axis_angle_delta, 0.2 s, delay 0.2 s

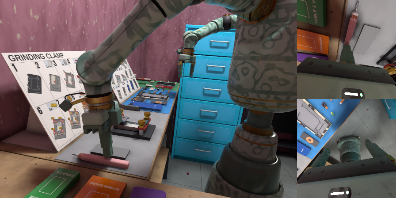R 446 -44 149, 0 0 -100, 0 -100 0, 110. L 168 693 38, -14 -9 -99, 53 -84 0, 0. Base. Camera -208 950 310, 67 -70 -27, -71 -70 7

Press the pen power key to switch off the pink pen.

right position: 0.0 0.0 0.0
left position: 0.0 0.1 0.4; rotation: -0.12 -0.98 0.17 0.1
base: 0.0 0.0 0.0
